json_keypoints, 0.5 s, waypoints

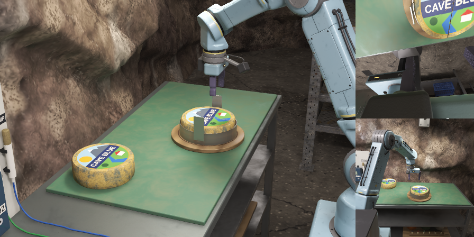R 508 -228 206, 0 1 -100, 0 -100 -1, 72. Camera 100 1099 733, 33 -85 -40, -93 -36 -1
{"arm": {"points": [507.9, -228.9, 325.7, 507.9, -182.3, 205.9, 508.1, -274.3, 205.5]}}

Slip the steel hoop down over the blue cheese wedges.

{"done": true}
